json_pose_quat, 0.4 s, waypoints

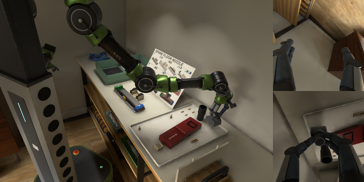R 418 -802 887, 0 0 -100, -78 62 0, 19, tips 0 -17 144, 12 18 147, -12 19 146. L 282 427 853, 33 35 -88, -94 6 -33, 126, tips 0 75 145, 12 -74 147, -12 -74 147. Base. Camera -496 -797 1529, 74 41 -53, 50 -86 2
{"right": {"position": [0.418, -0.802, 0.887], "rotation": [0.001, -0.436, 0.900, -0.001], "gripper": 0.019, "thumb": [0.000, -0.017, 0.144], "index": [0.012, 0.018, 0.147], "middle": [-0.012, 0.019, 0.146]}, "left": {"position": [0.282, 0.427, 0.853], "rotation": [0.248, -0.685, 0.685, 0.005], "gripper": 0.126, "thumb": [0.000, 0.075, 0.145], "index": [0.012, -0.074, 0.147], "middle": [-0.012, -0.074, 0.147]}, "base": [0.000, 0.000, 0.000]}

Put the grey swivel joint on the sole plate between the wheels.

{"right": {"position": [0.415, -0.757, 0.977], "rotation": [0.001, -0.491, 0.871, -0.001], "gripper": 0.004, "thumb": [0.000, 0.004, 0.135], "index": [0.012, -0.003, 0.139], "middle": [-0.012, 0.000, 0.139]}, "left": {"position": [0.281, 0.427, 0.853], "rotation": [0.248, -0.685, 0.685, 0.004]}}
